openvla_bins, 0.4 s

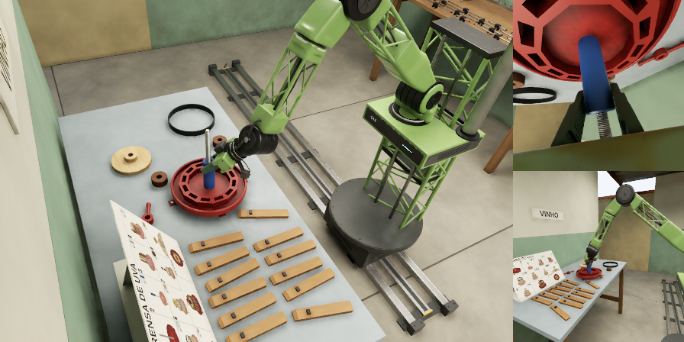R -168 -15 1284, -72 31 62, -31 65 -69, 39. Base. Camera 1819, 7 -71 -70

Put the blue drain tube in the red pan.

128 128 127 128 128 128 133 128 128 128
